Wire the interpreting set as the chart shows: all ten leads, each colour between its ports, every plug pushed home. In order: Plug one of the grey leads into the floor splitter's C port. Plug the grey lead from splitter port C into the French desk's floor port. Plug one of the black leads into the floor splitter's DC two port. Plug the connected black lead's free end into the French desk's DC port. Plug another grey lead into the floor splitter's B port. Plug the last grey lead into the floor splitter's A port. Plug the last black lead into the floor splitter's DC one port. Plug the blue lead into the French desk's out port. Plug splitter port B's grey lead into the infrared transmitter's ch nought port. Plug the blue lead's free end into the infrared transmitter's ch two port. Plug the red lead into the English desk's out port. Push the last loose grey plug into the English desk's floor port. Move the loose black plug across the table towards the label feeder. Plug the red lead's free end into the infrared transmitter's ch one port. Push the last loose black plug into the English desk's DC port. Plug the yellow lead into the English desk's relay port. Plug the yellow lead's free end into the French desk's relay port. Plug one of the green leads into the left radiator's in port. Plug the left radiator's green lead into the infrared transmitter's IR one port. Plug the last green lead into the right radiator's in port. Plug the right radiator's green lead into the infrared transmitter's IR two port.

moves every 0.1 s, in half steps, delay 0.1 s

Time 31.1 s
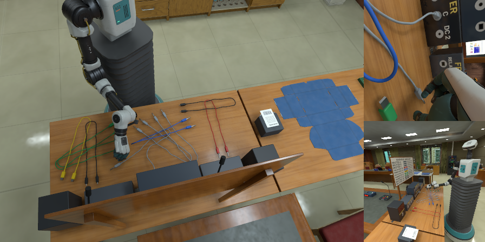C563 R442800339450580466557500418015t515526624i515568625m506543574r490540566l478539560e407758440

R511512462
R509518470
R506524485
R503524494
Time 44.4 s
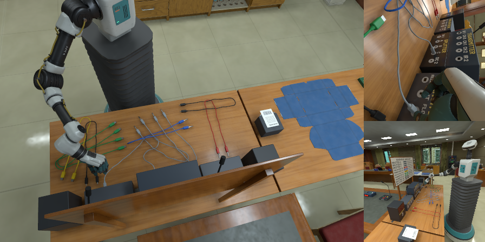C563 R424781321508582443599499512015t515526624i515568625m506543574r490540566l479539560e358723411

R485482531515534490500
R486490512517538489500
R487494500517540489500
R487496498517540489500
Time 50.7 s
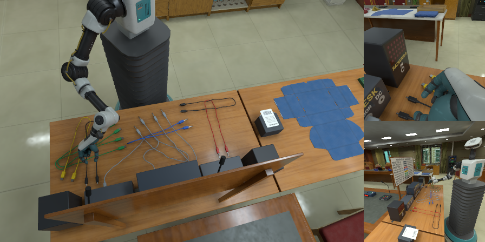C563 R417778328514579440403499476015t515526624i515568625m506543574r490540566l479539560e389739430

hold
hold
hold
R512492505
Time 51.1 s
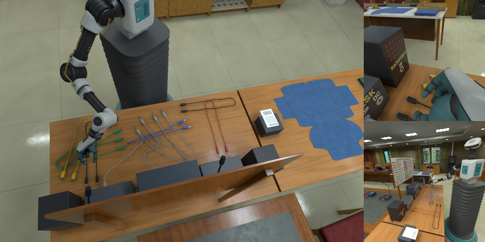C563 R413779327515579441403500476015t515526624i515568625m506543574r490540566l479539560e388739430

hold
hold
hold
hold
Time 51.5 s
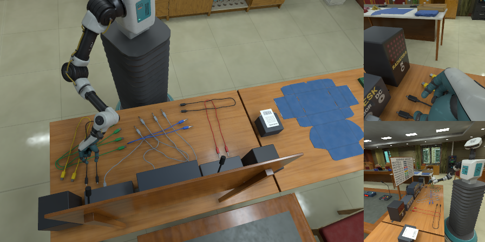C563 R414779327514579440403500476015t515526624i515568625m506543574r490540566l479539560e389739430

hold
hold
R502518508
R499542514
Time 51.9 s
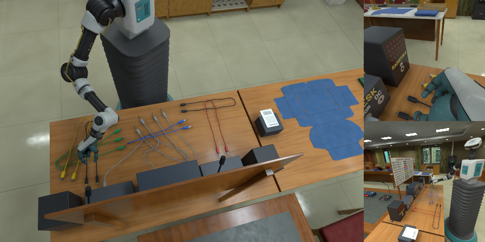C563 R414779327515579440403500476015t515526624i515568625m506543574r490540566l479539560e389739430

R495574523
R492586523500502500500
R498580508
R505556484
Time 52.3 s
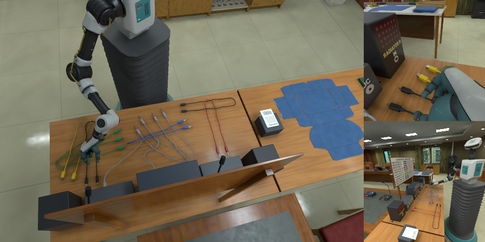C563 R413795331514579441403500477015t515526624i515568625m506543574r490540566l479539560e394745436

R512530464
R515516453
R517504447
R515504448
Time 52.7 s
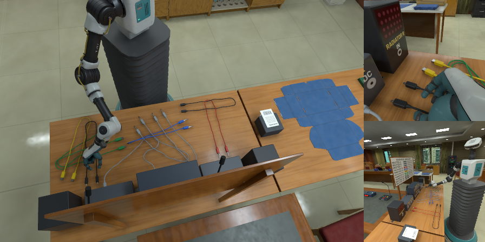C563 R415800321514579440403500477015t515526624i515568625m506543574r490540566l479539560e404747431

R514508454
R510514460
R507522476
R504528491
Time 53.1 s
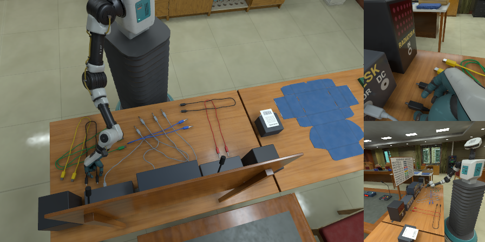C563 R417803314514579441403500477015t515526624i515568625m506543574r490540566l479539560e413746424

R501520502
R500506504
hold
hold
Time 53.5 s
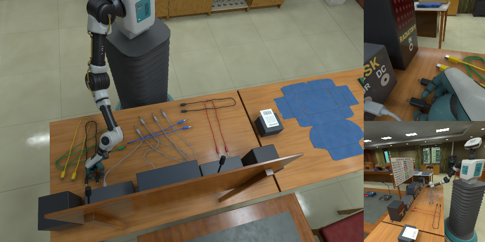C563 R417805314514579440403500477015t516526624i515568625m506543574r490540566l479539560e415747424

Rt499501500i500499500
Rt500509498i501492498m500500498r500500499l500500498
Rt501516496i502485496m500500497r500500497l500500497
Ri502486496m500500497l501500497
Rt500509498i501492498m500500497r500500497l501501497
Rt499502500i500498500m500500497r500500497
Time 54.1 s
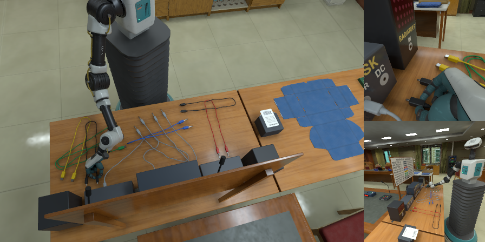C563 R417806314514579440403500477002t516535622i516559623m506543570r490540563l479539556e415747424

Rt499498501i499501501m500500497l500500498
Rm500500497r500500497l500500498
R500496504t500502500i500497500r500501498l500501498
R496494518t500508498i501492498m500501498
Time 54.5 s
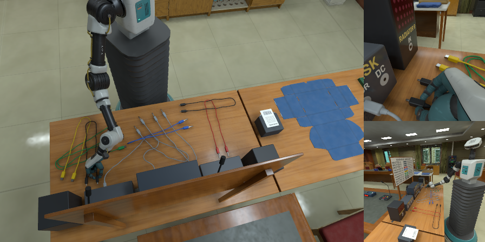C563 R417806315514579440403500477004t516533623i516561624m506543567r490540560l479540554e415747424

R492490536t501510497i502490497m500501498r500501498l500501499
R488486552t501512496i502488496m500501498l500501498
R486484558t501511497m500501498r499501498
R486484558t501512496i502487495m500501498
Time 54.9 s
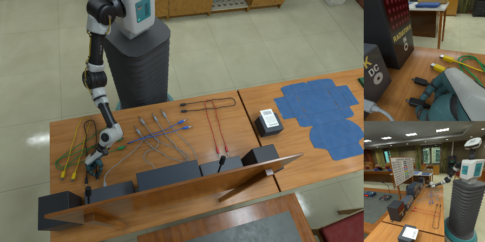C563 R415804322514579440403500477002t516535623i516559624m506545564r490541557l479541552e407748431

R487484555t501511497i502489496
R488472550r500501499
R492458543
R504440532r500501499
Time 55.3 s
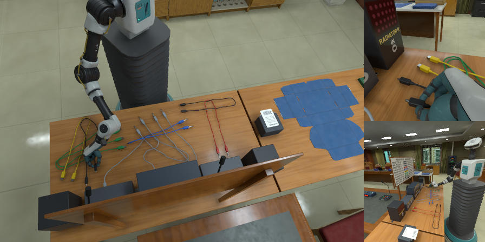C563 R413801331514579440403500477002t516535623i516559624m506545563r490542557l478541551e396747437

R521436522t502514495i502486495
R558448514t502517493i502483493
R592470509t502520492i503480492
R616486507t502517494i503483493
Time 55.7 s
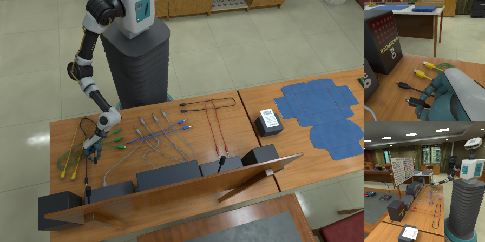C563 R418791335514579440403500477002t516535623i516559624m506545563r490543556l478541551e397748438

R623492508500498500500t501510497i502489496m500500499r500501499l500501499
R621492509
R618494508
R617494509
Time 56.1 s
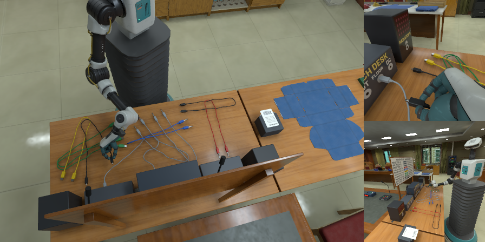C563 R441789337515579441403500476002t515535623i516559624m506545562r490543555l478542550e419755440

R619494510
R617494509
R613496502497498499500
R595504482
